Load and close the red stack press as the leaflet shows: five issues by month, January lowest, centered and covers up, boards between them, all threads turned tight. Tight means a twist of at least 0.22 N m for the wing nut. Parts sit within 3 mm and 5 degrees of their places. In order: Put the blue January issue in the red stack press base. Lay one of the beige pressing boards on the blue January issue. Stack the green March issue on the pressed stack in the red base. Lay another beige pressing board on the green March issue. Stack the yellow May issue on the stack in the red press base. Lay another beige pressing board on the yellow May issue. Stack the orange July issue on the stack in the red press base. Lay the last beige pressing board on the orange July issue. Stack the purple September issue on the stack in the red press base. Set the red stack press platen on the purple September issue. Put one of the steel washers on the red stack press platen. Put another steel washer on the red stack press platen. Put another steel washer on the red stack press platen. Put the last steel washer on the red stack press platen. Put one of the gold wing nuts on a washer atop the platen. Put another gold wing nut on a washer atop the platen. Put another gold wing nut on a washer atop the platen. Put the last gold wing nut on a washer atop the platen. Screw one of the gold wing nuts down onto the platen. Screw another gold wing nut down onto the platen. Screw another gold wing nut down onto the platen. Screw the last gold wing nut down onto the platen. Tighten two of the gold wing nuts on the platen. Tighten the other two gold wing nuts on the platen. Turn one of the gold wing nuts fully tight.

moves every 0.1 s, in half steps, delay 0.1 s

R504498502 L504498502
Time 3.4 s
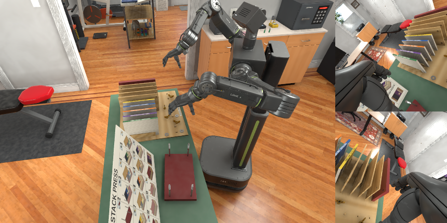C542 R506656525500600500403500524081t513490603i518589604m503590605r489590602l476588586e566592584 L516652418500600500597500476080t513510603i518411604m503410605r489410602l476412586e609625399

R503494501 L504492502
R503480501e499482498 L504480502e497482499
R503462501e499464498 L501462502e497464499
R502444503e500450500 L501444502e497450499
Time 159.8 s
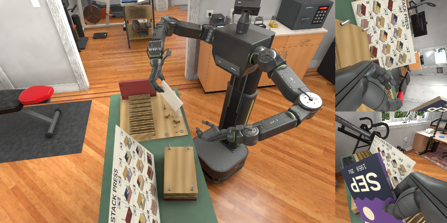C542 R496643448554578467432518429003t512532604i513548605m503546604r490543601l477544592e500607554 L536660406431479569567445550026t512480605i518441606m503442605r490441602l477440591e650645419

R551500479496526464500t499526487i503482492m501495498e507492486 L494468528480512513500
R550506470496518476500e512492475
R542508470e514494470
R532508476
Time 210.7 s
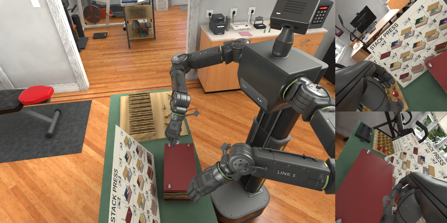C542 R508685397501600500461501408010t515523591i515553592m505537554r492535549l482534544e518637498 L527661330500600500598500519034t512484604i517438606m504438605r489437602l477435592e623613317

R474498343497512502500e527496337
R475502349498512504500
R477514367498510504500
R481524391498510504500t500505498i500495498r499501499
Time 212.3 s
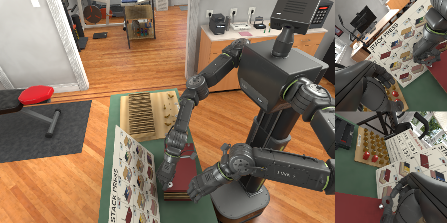C542 R500695354501600499451500413009t515523591i515553593m505537556r491535550l482534545e535640446 L527661330500600500598500519034t512484604i517438606m504438605r489437602l477435592e623613317

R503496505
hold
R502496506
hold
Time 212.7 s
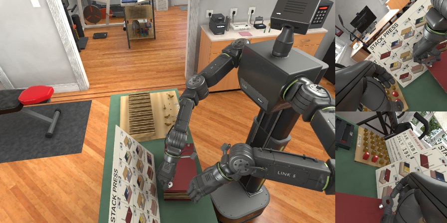C542 R500695354501600499451500413009t515523591i515553592m505537556r491534550l482533546e535640446 L527661330500600500598500519034t512484604i517438606m504438605r489437602l477435592e623613317

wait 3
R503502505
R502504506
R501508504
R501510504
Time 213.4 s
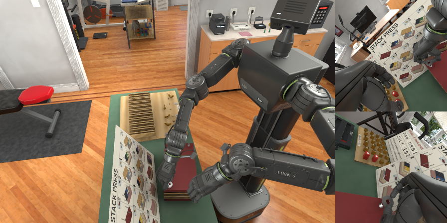C542 R500696355501600499451500413009t515523591i515553592m505537556r491534550l482533546e535640446 L527661330500600500598500519034t512484604i517438606m504438605r489437602l477435592e623613317

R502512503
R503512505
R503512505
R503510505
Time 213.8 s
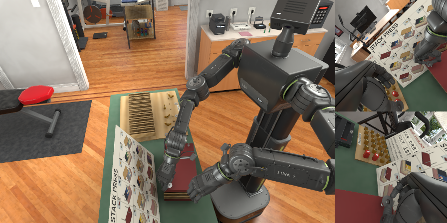C542 R500698355501600499451500413009t515523591i515553592m505537556r491534550l482533546e536641445 L527661330500600500598500519034t512484604i517438606m504438605r489437602l477435592e623613317

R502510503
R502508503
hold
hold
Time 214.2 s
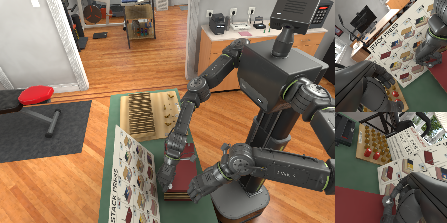C542 R500700355501600499451500413009t515523591i515553592m505537556r491534550l482533546e537642445 L527661330500600500598500519034t512484604i517438606m504438605r489437602l477435592e623613317

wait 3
Rt500502499m500500501
R503496505t500501500i500499500m500500501
R503492505t500499500i500501500m500500499
R503480508t500498500i500502500m500500499
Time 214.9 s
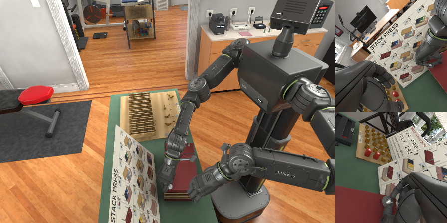C542 R500700355501600499451500413009t515523591i515553592m505537557r491534550l482533546e537642445 L527661330500600500598500519034t512484604i517438606m504438605r489437602l477435592e623613317

R502466513t500497500i500503500
R501442531500502500500t499494500i499507500m500500503r500500502l500500501
R500426555500504500500t499496500m500499504r500500503e441472570
R499428594500506500500m500500505e426474606
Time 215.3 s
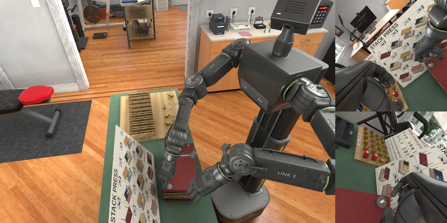C542 R500694357500600499450499413016t514519591i514558592m505537557r491534551l482533546e533640448 L527661330500600500598500519034t512484604i517438606m504438605r489437602l477435592e623613317

R496442629500510500500m500500503l500500501e427480636
R497466660502512499500m500500502r500500502l500500501e438492657
R496484677502514499500l500500501e456500670
R498498683503514498500m500500501l500500501e474502672
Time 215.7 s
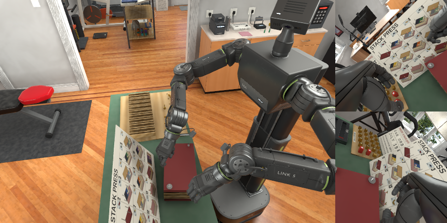C542 R499685379499600499445498417019t514518591i514561592m505537562r491534554l482533547e521637471 L527661330500600500598500519034t512484604i517438606m504438605r489437602l477435592e623613317

R498510683503514498500r500500501l501500501e492506667
R496530677503514498500l501500501e508508659
R496552670502512496500l501500501e525514651
R496576662501512497500l500500501e537520638
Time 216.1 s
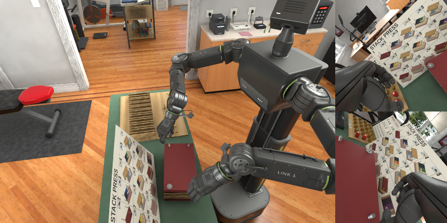C542 R498687409499600499438499421019t514518591i514561592m505537562r491534555l482533549e519638500 L527661330500600500598500519034t512484604i517438606m504438605r489437602l477435592e623613317

R496592655502512499500l500500501e546522625
R497600645502512499500
R499600630502510499500
R500592605502508499500
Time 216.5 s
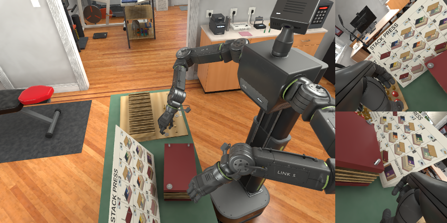C542 R497703435499600499433499426019t514518591i514561592m505537562r491534555l482533550e526642523 L527661331500600500598500519034t512484604i517438606m504438605r489437602l477435592e623613317

R500580581502506499500
R500560555
R501542535
R500522519
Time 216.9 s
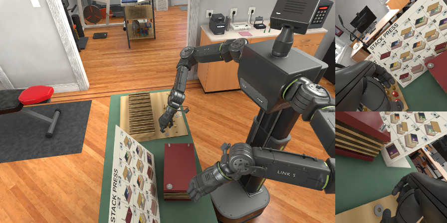C542 R497716448500600500430500428019t514518591i514561592m505537562r491534555l482533550e533645533 L527661331500600500598500519034t512484604i517438606m504438605r489437602l477435592e623613317

R501510509
hold
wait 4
R502498499
hold
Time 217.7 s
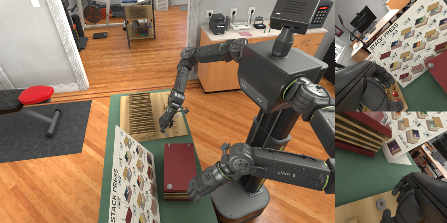C542 R497718450500600500430500428019t514518591i514561592m505537562r491534555l482533550e534645533 L527661331500600500598500519034t512484604i517438606m504438605r489437602l477435592e623613317

R502500499
R502500499
hold
hold
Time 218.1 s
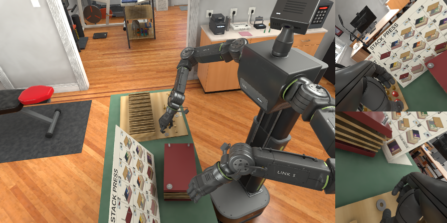C542 R497718449500600500430500428019t514518591i514561592m505537562r491534555l482533550e534646533 L527661331500600500598500519034t512484604i517438606m504438605r489437602l477435592e623613317

hold
R501504502500502500500
R500512500
R499524498
R499530498
R497532499
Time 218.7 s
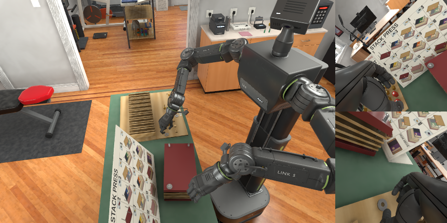C542 R497720449500600500430500429019t514518591i514561592m505537562r491534555l482533550e534647532 L527661331500600500598500519034t512484604i517438606m504438605r489437602l477435592e623613317

R500530500
R501524502
R501516502
hold
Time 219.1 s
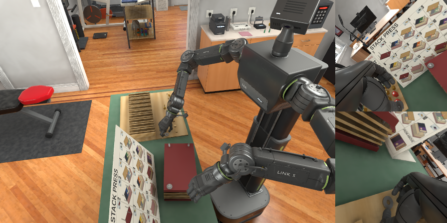C542 R497726449500600500430500429019t514518591i514561592m505537562r491534555l482533550e534650531 L527661331500600500598500519034t512484604i517438606m504438605r489437602l477435592e623613317

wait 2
R503500501
Rt501503500i501497500
Rt501505500i501495500
hold
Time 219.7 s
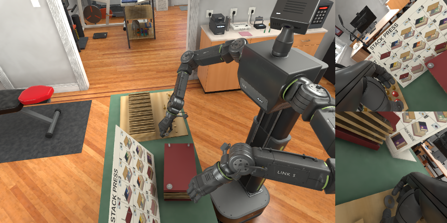C542 R496727449500600500430500429017t514519591i514560592m505537562r491534555l482533550e534650530 L527661331500600500598500519034t512484604i517438606m504438605r489437602l477435592e623613317

Ri500495500
Rt500502500i500495500
Ri500495500
Ri500499500
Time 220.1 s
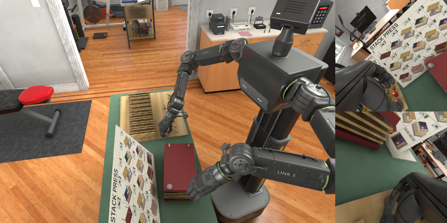C542 R496727449500600500430500429010t514523591i514554592m505537562r491534555l482533550e534650530 L527661331500600500598500519034t512484604i517438606m504438605r489437602l477435592e623613317

Rt500500499i500498499
Rt500503498i501496498m500500497r500500498l500500498
hold
Rt501505498i501495498r500500498l501500498
